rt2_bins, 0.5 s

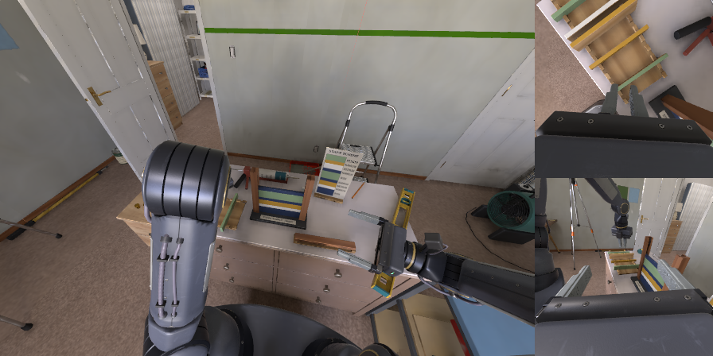R 338 -143 311, 29 95 -7, 94 -28 18, 110. L 480 311 186, 22 25 -94, 77 -64 1, 19. Base. Camera 53 16 739, 72 15 -68, 20 -98 0

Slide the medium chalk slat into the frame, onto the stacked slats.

0 128 128 128 128 128 128 0 168 215 85 130 125 30 211 128 128 128
